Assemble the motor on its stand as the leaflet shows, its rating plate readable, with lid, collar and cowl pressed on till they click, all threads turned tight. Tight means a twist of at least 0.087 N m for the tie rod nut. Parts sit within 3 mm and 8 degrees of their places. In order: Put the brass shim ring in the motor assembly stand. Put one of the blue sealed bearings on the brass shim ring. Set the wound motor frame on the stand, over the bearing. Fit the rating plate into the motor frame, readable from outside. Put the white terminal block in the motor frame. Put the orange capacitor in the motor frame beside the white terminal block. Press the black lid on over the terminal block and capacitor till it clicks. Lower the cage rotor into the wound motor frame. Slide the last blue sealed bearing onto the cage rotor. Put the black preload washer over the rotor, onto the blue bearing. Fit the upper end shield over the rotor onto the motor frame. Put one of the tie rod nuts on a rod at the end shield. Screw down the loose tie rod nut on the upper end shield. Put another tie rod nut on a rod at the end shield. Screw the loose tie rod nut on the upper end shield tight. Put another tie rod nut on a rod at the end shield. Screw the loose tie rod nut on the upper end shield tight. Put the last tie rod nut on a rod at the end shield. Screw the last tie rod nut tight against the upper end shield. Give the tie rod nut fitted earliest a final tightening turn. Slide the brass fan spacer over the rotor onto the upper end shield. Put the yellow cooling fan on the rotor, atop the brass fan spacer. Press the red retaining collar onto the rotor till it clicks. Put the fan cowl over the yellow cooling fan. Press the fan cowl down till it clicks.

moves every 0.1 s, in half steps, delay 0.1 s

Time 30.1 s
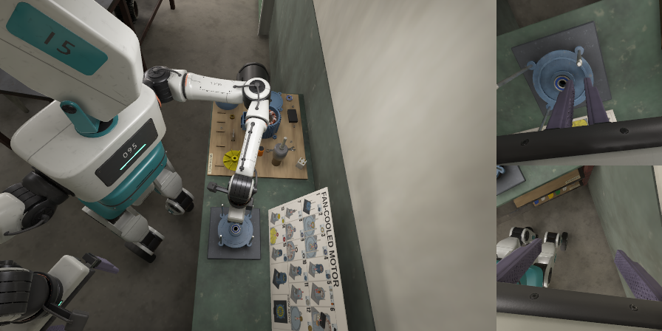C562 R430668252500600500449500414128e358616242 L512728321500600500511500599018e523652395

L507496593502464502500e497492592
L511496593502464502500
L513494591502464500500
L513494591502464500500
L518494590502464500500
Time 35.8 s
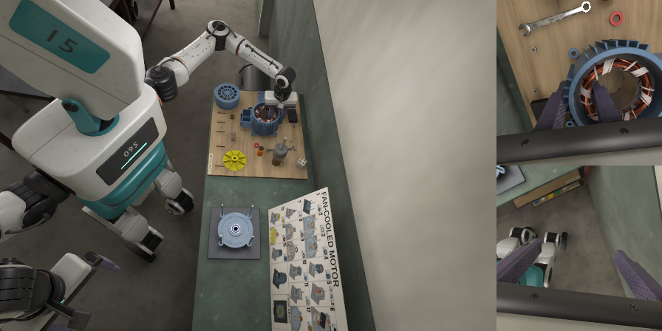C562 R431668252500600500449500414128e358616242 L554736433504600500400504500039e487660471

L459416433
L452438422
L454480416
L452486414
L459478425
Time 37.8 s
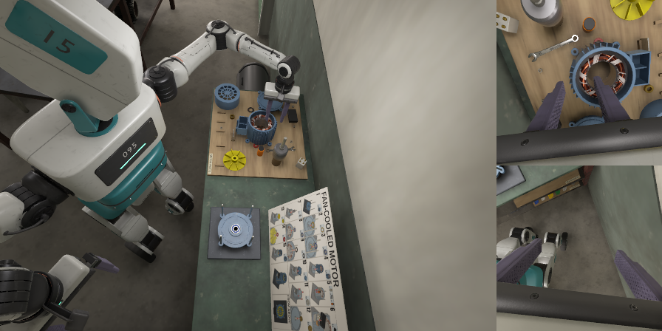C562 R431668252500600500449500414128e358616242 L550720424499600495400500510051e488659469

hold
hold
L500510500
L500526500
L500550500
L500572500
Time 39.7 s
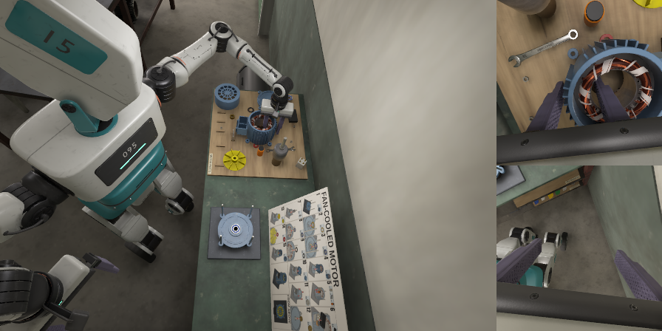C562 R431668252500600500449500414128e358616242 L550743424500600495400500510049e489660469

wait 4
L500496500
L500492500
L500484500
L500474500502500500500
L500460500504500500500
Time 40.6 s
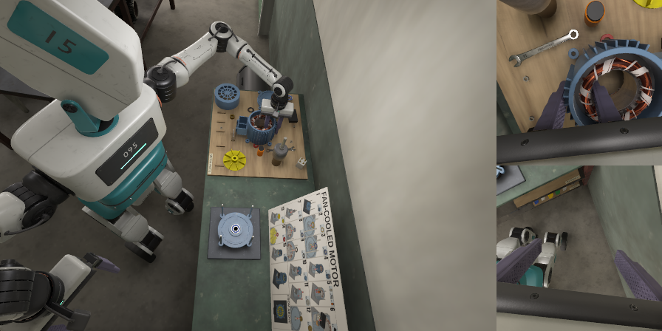C562 R431668252500600500449500414128e358616242 L550743424500600495400501509039e489660469

L500450500
L496446498504500506500
L496434498505500508500
L496444498505500508500
L498462496503500508500
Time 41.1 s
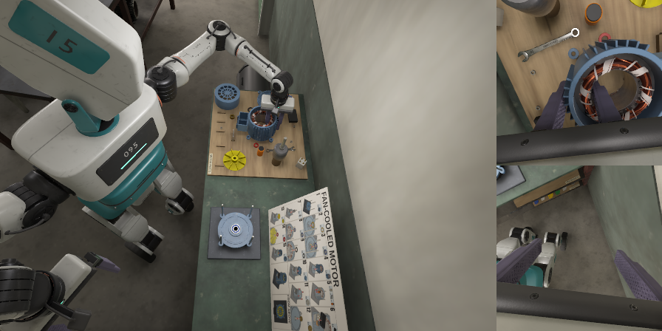C562 R431668252500600500449500414128e358616242 L550734425504600499401504510039e487660470

L494478498
hold
L494478500501500512500
L496478500501500514500
hold
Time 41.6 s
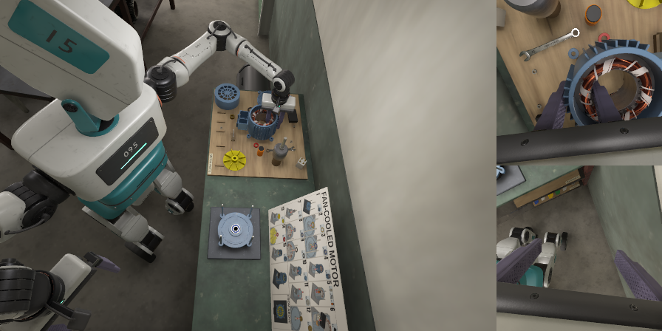C562 R431668252500600500449500414128e358616242 L550733424502600500401502510039e488660470

L494478498501498510500
hold
L494478498501500512500
hold
hold
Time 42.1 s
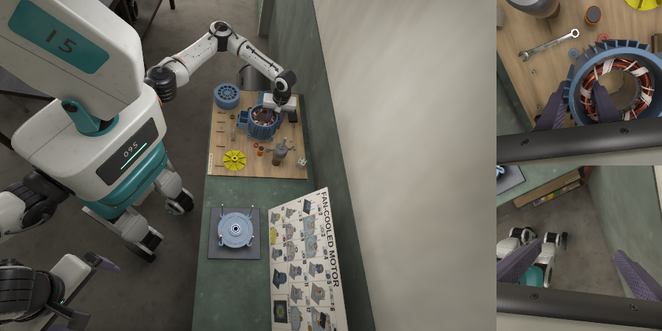C562 R431668252500600500449500414128e358616242 L551733424500600499400500509039e489660469

hold
L494478500
L492478499
L490476499503500510500
L490476499
hold
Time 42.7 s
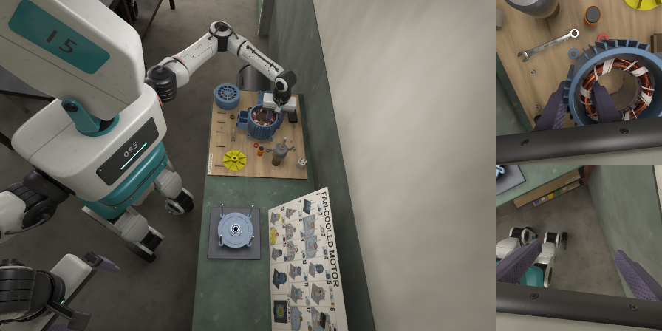C562 R431668252500600500449500414128e358616242 L550733424500600500400500510039e489660469

hold
L492472497
L488462493
L483450481
L476442470
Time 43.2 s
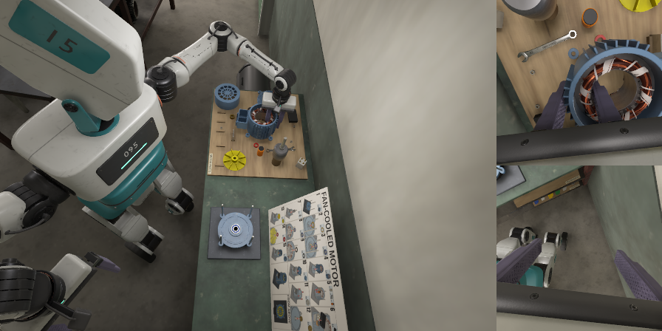C562 R431668252500600500449500414128e358616242 L549730424499600500400499510039e489660469

L469432454499498508500
L460428441
L455432427501498510500
L452436418501498510500
L452440412
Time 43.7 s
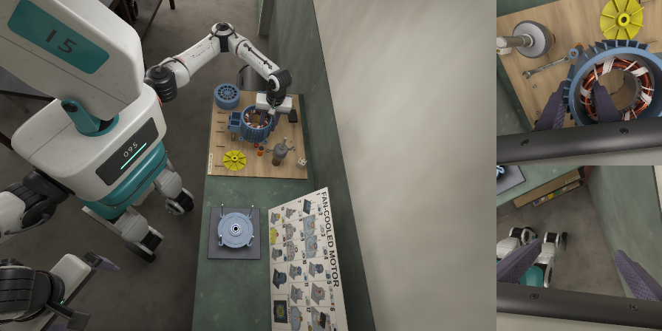C562 R431668252500600500449500414128e358616242 L540718408499600501400499507039e492659467

L452444410499500508500e539486465
L457446407499498508500e547480457
L461446405e556474442
Re500500498 L465444401501498510500e557478432
L467444399e558472422
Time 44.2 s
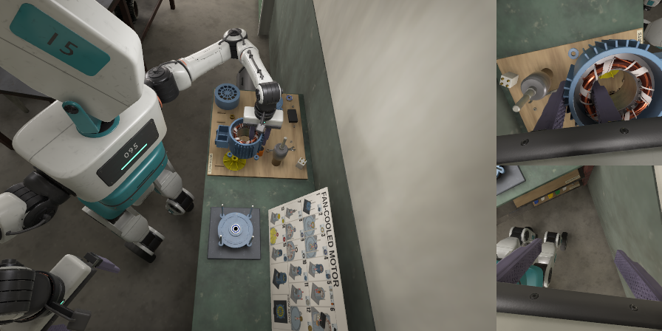C562 R431668252500600500449500414128e358616243 L529708384500600501400500505039e504655455

L471448400e552470416
L477446400499500510500e546474413
L479444400499498510500e541478409
L481444398e531472408
L485448399499498508500e523472403
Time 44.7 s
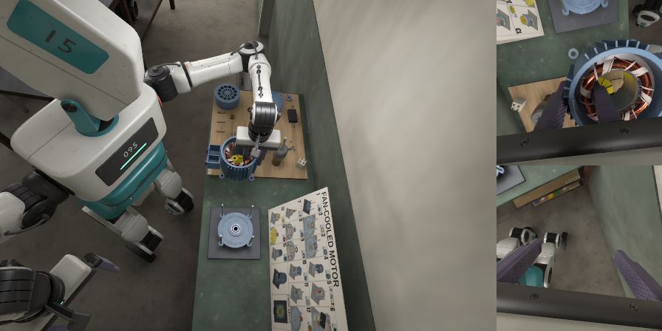C562 R431668252500600500449500414128e358616242 L523699356499600501400499503039e518649431

L491450399e515474403
L495454397497498508500e507474404
L497458398e499476404
L501462400497498508500e493480407
L503470408
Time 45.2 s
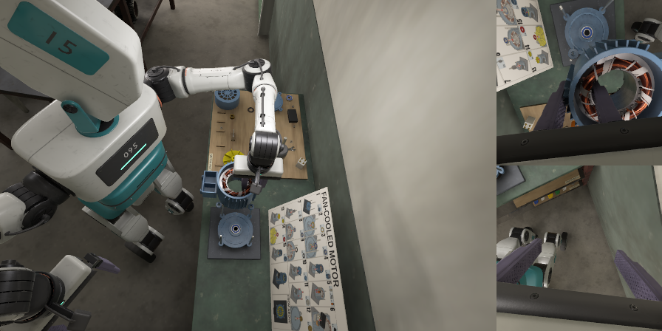C562 R431668252500600500449500414128e358616242 L522692328499600501400499501039e522642403

L506486424499498508500
L504498440
L503502462
L502502478
L499498492497500510500
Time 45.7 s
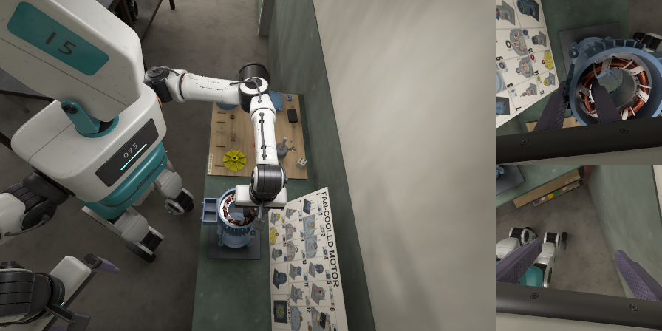C562 R431668251500600500449500414128e358616242 L524695311499600502400500500038e519642384

L496494500
hold
hold
L494476502
hold
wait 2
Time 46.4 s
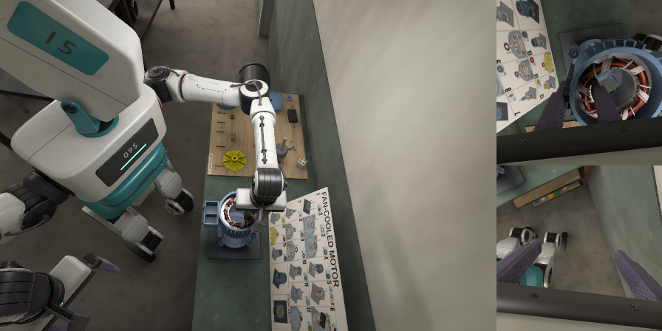C562 R431668252500600500449500414128e358616242 L525699310499600501400499500038e519644383

hold
L494474504
hold
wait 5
L492478499497500508500
L492480499
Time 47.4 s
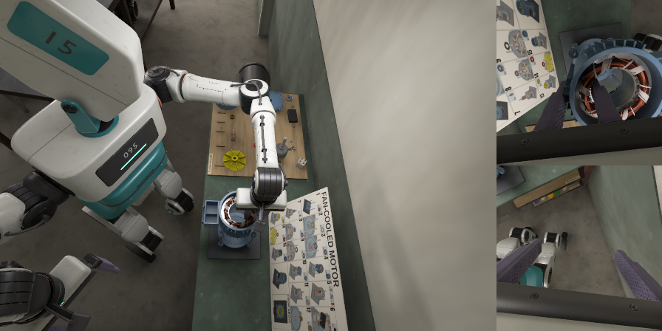C562 R431668252500600500449500414128e358616242 L525698310499600501400499500038e519644383

L494486500
L496492500
L494502500497498510500
L494510502
L494520502499500510500e504516506
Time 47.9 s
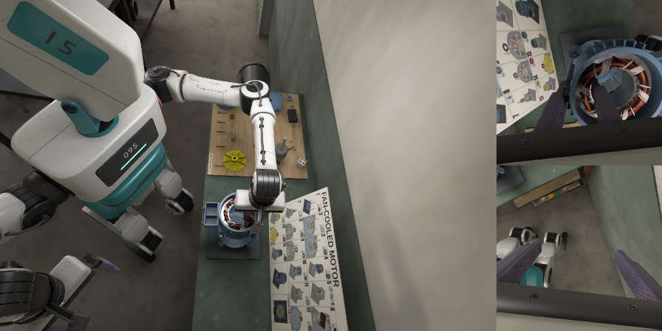C562 R431668252500600500449500414128e358616242 L525702310500600499400500499038e520646384

L494530500e502516504
L494536500e502520502
L494536502e504528504
L494534502e504528504
L492534501e502526502
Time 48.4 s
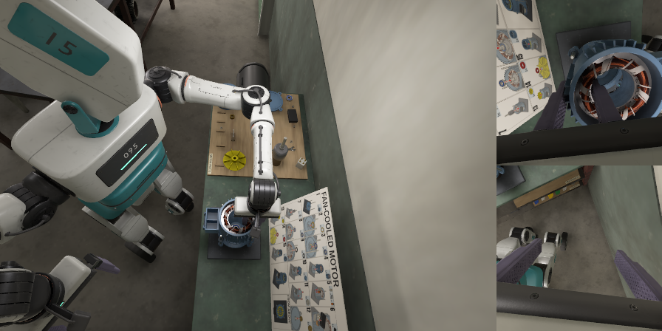C562 R431668252500600500449500414128e358616242 L525716310500600499400500499039e521653385

L494532500e500522500
L494524500e500518500
L494510500e500514502
L494502502e502508500
L492492501e500494502
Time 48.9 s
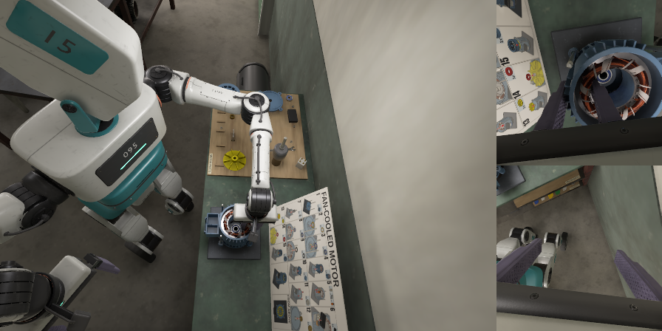C562 R431668252500600500449500414128e358616242 L525730310500600499400500499039e521659385

L494484500e502490502
L494482500e500496498
Le500498502
hold
hold
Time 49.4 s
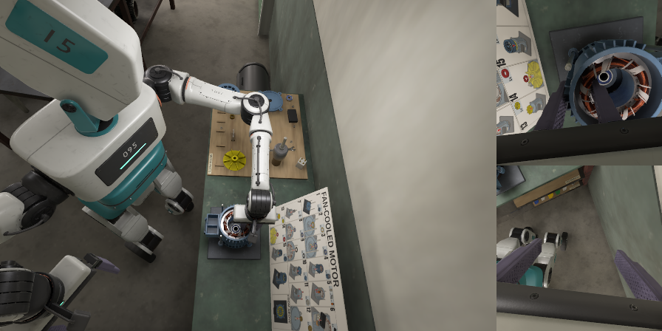C562 R431668252500600500449500414128e358616242 L525732310500600499400500500038e521659385

L498480502499500510500
hold
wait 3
L498480502
hold
hold
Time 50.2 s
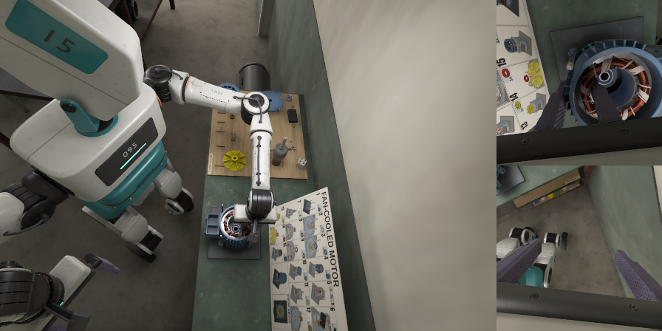C562 R431668252500600500449500414128e358616242 L525732310499600499400499500038e521659385

hold
L498498502500500500510
hold
hold
hold
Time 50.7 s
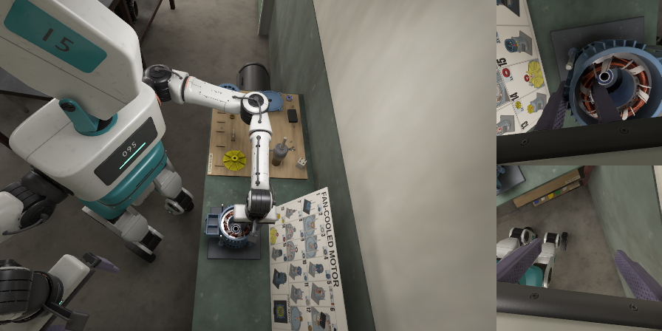C562 R431668252500600500449500414128e358616242 L525732310500600499400500499039e521659385

L498498502
hold
L498504502
L496494502500500498500
L494478500
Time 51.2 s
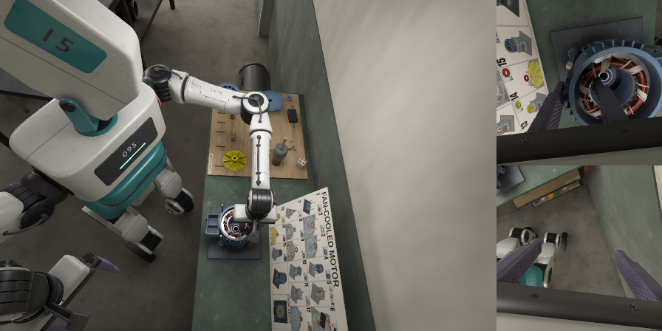C562 R431668252500600500449500414128e358616242 L525731310499600499400499499048e521659385

L498452500
L498430502
L497416508
L497414520500500500500e499452516
L493428542
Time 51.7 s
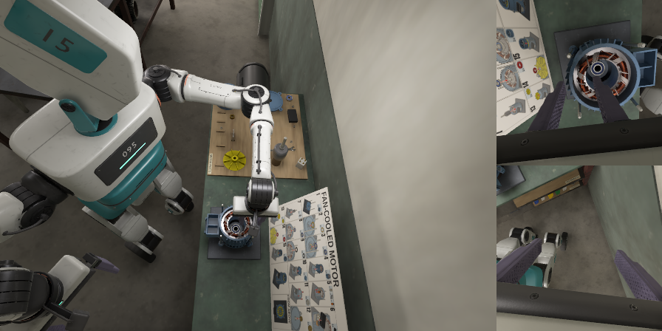C562 R431668252500600500449500414128e358616242 L524714311500600499400500500048e521652386

L489450563498500500467
L488476583
L487500597498500502500
L485516601498500502500
L483526601498500502500
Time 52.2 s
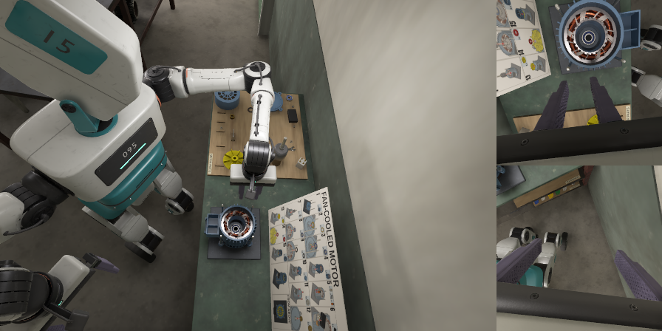C562 R431668252500600500449500414128e358616242 L521706332501600496400501499027e523648406

L483532601498500502500
L485536601498500502500e472518608
L485536599
L483536599498500502500
L483536599
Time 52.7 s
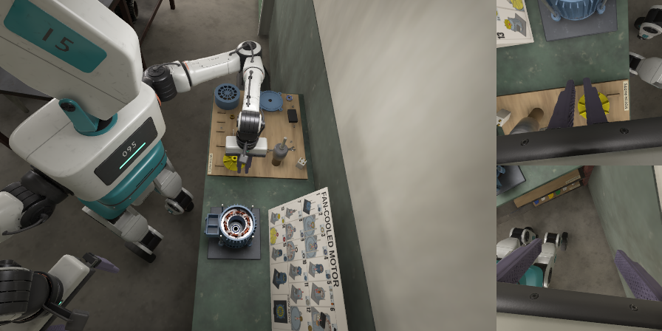C562 R431668252500600500449500414128e358616242 L516715360500600493400500499015e517653437

L483534599498498502500
L485534599
L485534599498500500500
L485534601498500500500
L485534601498500500500
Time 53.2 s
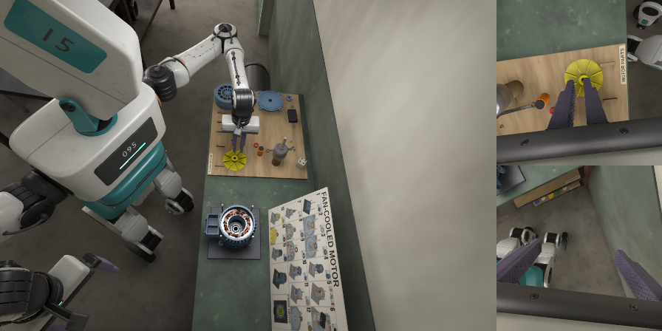C562 R431668252500600500449500414128e358616242 L511724388500599489400500499015e495658465

L483534599498500502500e383500560
L485534597498500502500e384502548
L488530585498500500500e399500533
L489524571e420498518
L493516548500500500500
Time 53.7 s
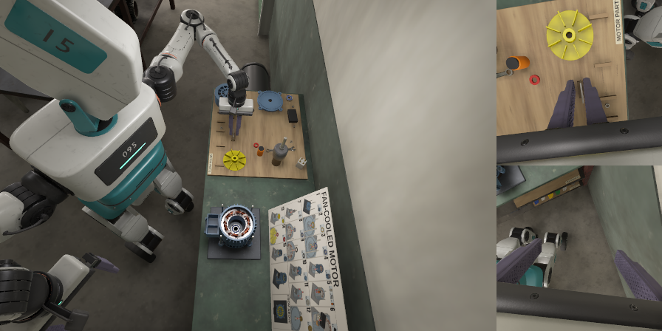C562 R431668252500600500449500414128e358616242 L507733413500599487400500499015e463659480

L496510526
L499504512
hold
hold
hold
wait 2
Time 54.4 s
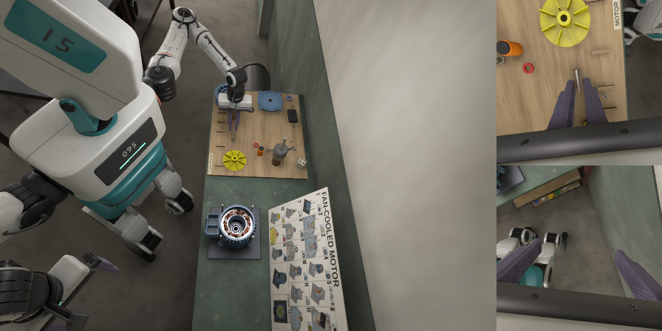C562 R431668252500600500449500414128e358616242 L507735419500599487400500499015e455658481

L502502498
L504504498
L504504498
hold
hold
L500506500
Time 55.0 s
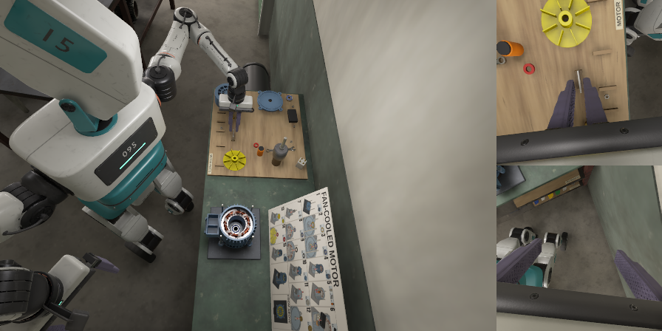C562 R431668252500600500449500414128e358616242 L507736418500599487400500499015e456658481

L500514500500500498500
L502524500
L500530500500502498500
L500524500
L500514500
